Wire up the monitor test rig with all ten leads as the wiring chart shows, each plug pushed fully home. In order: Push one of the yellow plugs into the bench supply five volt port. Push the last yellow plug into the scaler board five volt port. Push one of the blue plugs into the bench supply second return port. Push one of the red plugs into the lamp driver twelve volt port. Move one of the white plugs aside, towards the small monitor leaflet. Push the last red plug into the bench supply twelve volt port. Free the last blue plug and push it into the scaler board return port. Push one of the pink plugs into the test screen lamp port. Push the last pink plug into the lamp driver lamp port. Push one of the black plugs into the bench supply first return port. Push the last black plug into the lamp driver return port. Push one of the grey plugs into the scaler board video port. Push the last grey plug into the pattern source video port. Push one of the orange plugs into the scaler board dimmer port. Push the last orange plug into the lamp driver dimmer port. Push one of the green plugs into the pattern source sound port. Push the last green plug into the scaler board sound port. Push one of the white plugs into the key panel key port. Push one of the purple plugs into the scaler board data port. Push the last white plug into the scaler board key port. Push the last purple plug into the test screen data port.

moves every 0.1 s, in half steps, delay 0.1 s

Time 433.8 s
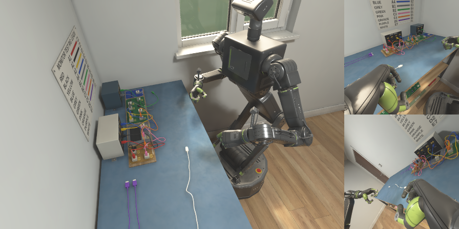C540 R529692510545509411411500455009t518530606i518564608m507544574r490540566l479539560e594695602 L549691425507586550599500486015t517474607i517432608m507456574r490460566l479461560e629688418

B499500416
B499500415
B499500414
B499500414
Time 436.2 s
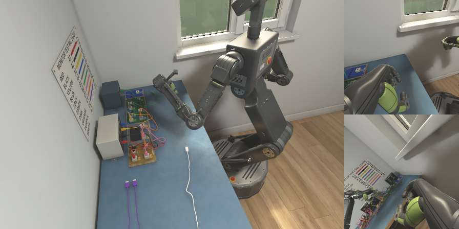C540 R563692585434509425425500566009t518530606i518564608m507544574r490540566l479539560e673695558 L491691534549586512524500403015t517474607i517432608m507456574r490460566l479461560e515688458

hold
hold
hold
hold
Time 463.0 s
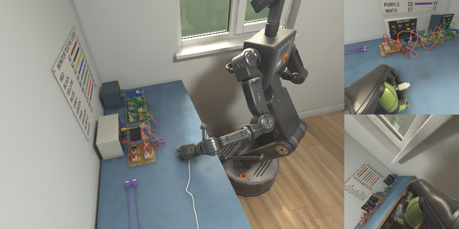C540 R588692591432509427427500568009t518530606i518564608m507544574r490540566l479539560e696695561 L502726437494585553599500510011t518472606i518434608m506456574r490460566l478461560e597687442

Li500505500
Li501505500
L500500503t500501500i501505500
Lt500500499i501503499
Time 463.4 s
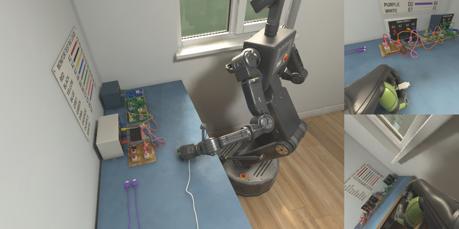C540 R588692591432509427427500568009t518530606i518564608m507544574r490540566l479539560e696695561 L502726437494585553599500510005t518468607i518439608m506456574r490460566l478461560e597687442

Lt500494497i501507496m500500498r500499498l501500498
Lt501489495i502510494m500500497r500500497l501500497
Li501509495m500500497r500500497
Li502511495m500500497r500500497l501500497
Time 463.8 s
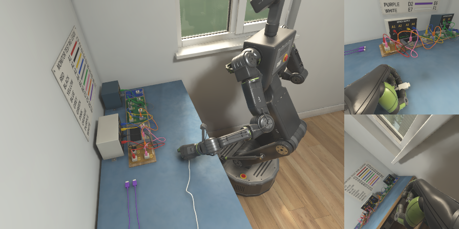C540 R588692591432509427427500568009t518530606i518564608m507544574r490540566l479539560e696695561 L502726437494585553599500510004t518468606i519441608m506456572r490460565l479461558e597687443

Lt500493497i501508496m500500497r500500497
Lt500492496i501509495m500500497r500500497l500500498
Lt500495498i500506497m500500497r500500497l500500498
Lt500494497i501507496m500500497l500500498
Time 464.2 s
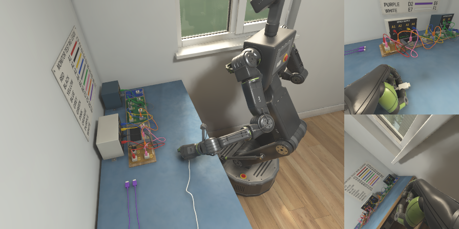C540 R588692591432509427427500568009t518530606i518564608m507544574r490540566l479539560e696695561 L502726437494585553599500510004t518467606i519441608m506456568r490460561l479461555e597687442

Lt501493497i502509496m500500497r500499497l500499498
Lt501492496i502510495m500500497l500499498
Lt501490495
Lt500489495i501511494m500499498r500499499l500499499
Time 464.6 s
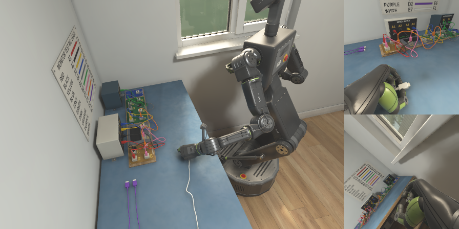C540 R588692591432509427427500568009t518530606i518564608m507544574r490540566l479539560e696695561 L502726437494585553599500510004t518467606i519441608m506456565r490459558l479460552e597687443

hold
Lr499499499l500499499
Lr499499499
L500486503t501486493i503514492r500498499
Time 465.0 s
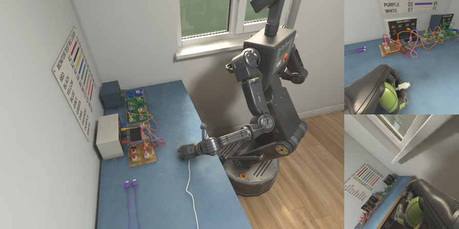C540 R588692591432509427427500568009t518530606i518564608m507544574r490540566l479539560e696695561 L502726437494585553599500510004t518467606i518441608m506455563r490458556l478459551e597687443

L500458503t501486492i503515491
L500438524t501487493i503514492
L500434562t501491496i502510495
L502446594t501493497i500509496
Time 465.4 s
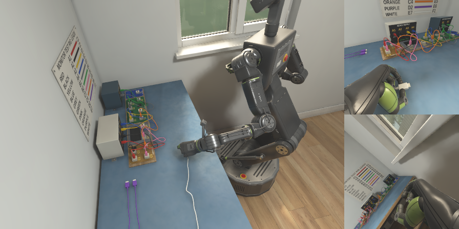C540 R588692590432509427427500568009t518530606i518564608m507544574r490540566l479539560e696695561 L502719439494585553599500510004t518467606i520441609m506455563r490457556l478458551e598685441

L503464613t501491496i500510494
L503476620t501490495i501512493
L502480622t501488494i502513492e504526532
L502482622t501486493i502514491e497528535
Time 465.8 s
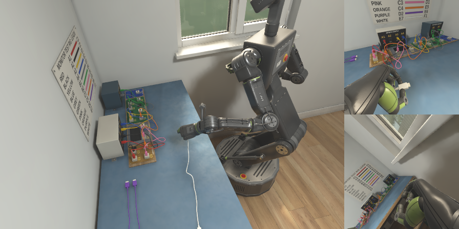C540 R588692591432509427427500568009t518530606i518564608m507544574r490540566l479539560e696695561 L503710461494585553599500510004t518467606i519441609m506455563r490457556l478458551e603686444

L502482622t502485492i502516490e490526532
L503482620e485508504
L502484622e473500486
L502488622e460516508
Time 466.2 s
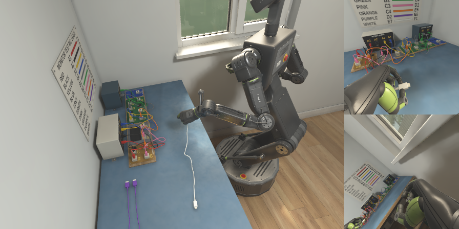C540 R588692591432509427427500568009t518530606i518564608m507544574r490540566l479539560e696695561 L503707487494585553599500511004t517467606i518441609m506455563r490457556l478458551e601691450

L499488622e450540543
L496490623e445548564
L496492623e442548574
L496492623e438540574
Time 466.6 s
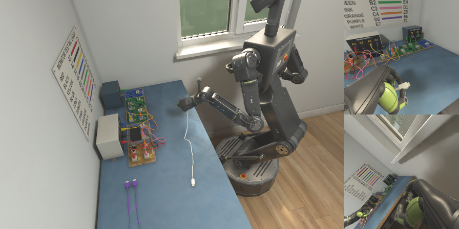C540 R588692591432509427427500568009t518530606i518564608m507544574r490540566l479539560e696695561 L504705513494585553599500511004t518467607i518441609m506455563r490457556l478458551e591698457

L498494621498502499500e430528561
L496494620e433522567
L495494621e434516573
L495496621e434512576
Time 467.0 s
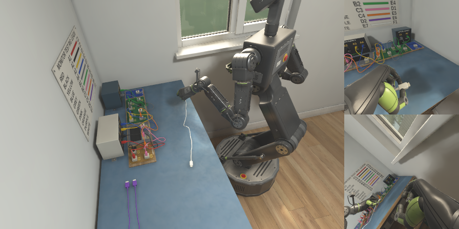C540 R588692591432509427427500568009t518530606i518564608m507544574r490540566l479539560e697695561 L503703542495585553599500510004t518467607i518441609m506455563r490457556l478458551e573706476

L496496620t501486492i503514491e428504567
L497494611t501485491i503515490e437498568
L497494594t501485492e444492558
L500496566t501487493i501514491e457490536
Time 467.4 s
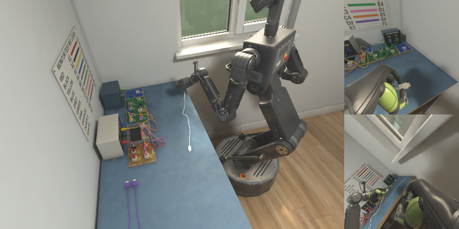C540 R588692591432509427427500568009t518530606i518564608m507544574r490540566l479539560e697695561 L502703564495585552599500510004t518467606i519441609m506455563r490457556l478458551e562706488

L499498529t501489495i500512493e478494514
Lt501490495i497511493e494498501
Lt502493496i495507495
L500498500
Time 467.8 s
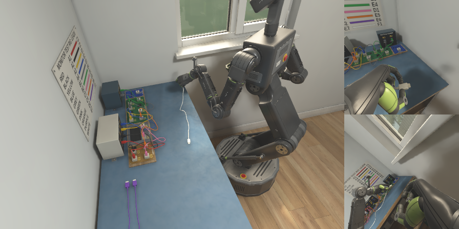C540 R588692591432509427427500568009t518530606i518564608m507544574r490540566l479539560e697695561 L502702573495585553600500510004t517467607i518441609m506455563r490457556l478458551e556705492

Li502508496e492498494
Lt501493497e471488479
Le451480465
Le445474463
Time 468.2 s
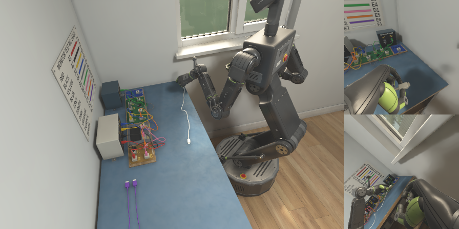C540 R588692591432509427427500568009t518530606i518564608m507544574r490540566l479539560e697695561 L502702573495585553600500510004t518467607i519441609m506455563r490457556l478458551e551703488

Le445470466
L498498499500500500500e449470471
Le468480482
hold
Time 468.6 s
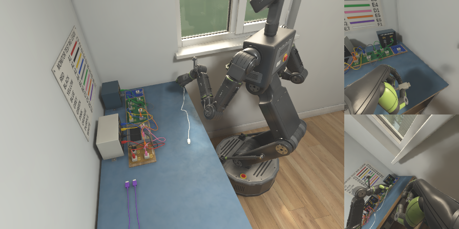C540 R588692591432509427427500568009t518530606i518564608m507544574r490540566l479539560e697695561 L502702573495585553600500510004t518467607i519441609m506455563r490457556l478458551e542698483

hold
hold
B502504500
B509514500
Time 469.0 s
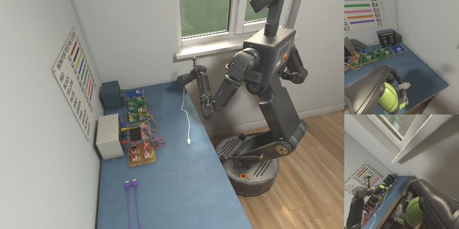C540 R588692591432509427427500568009t518530606i518564608m507544574r490540566l479539560e697695561 L502702573495585553600500510004t518467607i519441609m506455563r490457556l478458551e541697482

B518527499
B524537498
B526539498
B522534499
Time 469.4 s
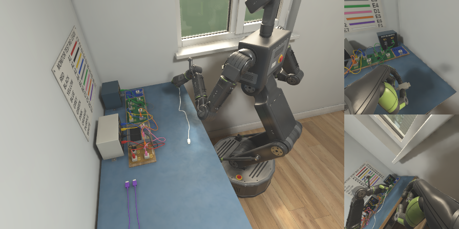C540 R574692587432509427427500568009t518530606i518564608m507544574r490540566l479539560e680695557 L488702569495585553600500510004t518467607i519441609m506455563r490457556l478458551e524697479

B515523500
hold
hold
hold
